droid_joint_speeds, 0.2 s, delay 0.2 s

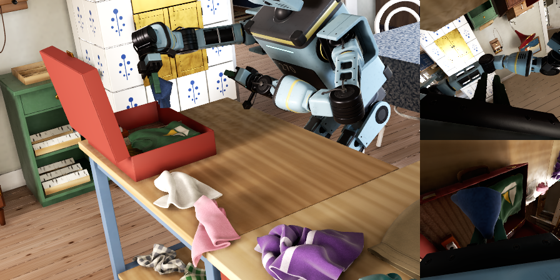R joints 125 18 -69 60 99 -77 -136, 688 -36 170, 17 58 -80, -2 81 58, 14. L joints 101 51 -80 134 41 0 172, 406 -10 168, 15 -99 6, 75 16 64, 13. Torso joints 279. Base. Camera 1476 1839 791, -43 -82 -38, -86 50 -11

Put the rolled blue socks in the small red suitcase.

[-0.05, -0.17, 0.01, -0.36, 0.00, -0.01, -0.31, 0.92, 0.00, 0.00, 0.00, 0.00, 0.00, 0.00, 0.00, 0.88, 0.000, 0.000, 0.000, 0.00]
